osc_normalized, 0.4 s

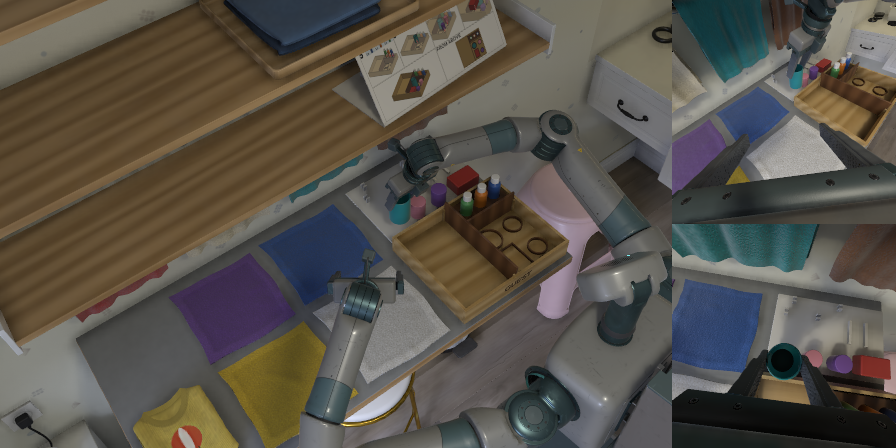R 706 -24 138, 38 -3 -93, -10 -100 0, 58. L 532 245 230, 51 -50 -69, -70 -71 0, 128. Base. Camera -200 830 1588, 52 -36 -78, -66 -75 -8

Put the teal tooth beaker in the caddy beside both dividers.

[-0.351, -0.122, 0.078, 0.011, 0.005, 0.234, 0.15, -0.001, -0.002, 0.001, 0.000, 0.000, 0.000, -1.00, 0.000, 0.000, 0.000]
